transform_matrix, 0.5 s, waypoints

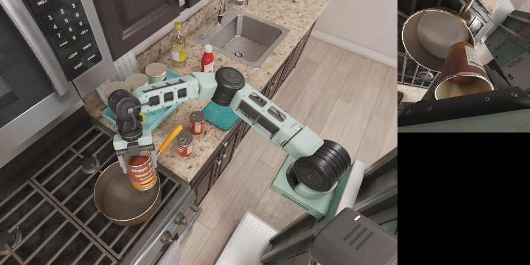R 695 178 1194, -29 27 -92, -67 -74 0, 85. Camera 352 362 1907, 31 -47 -83, -82 -58 3
matrix: 0.682 -0.671 -0.293 0.695 -0.615 -0.742 0.268 0.178 -0.397 -0.003 -0.918 1.194; gripper: 0.085

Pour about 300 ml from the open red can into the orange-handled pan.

matrix: 0.470 -0.763 -0.443 0.671 -0.552 -0.646 0.527 0.280 -0.689 -0.003 -0.725 1.183; gripper: 0.075
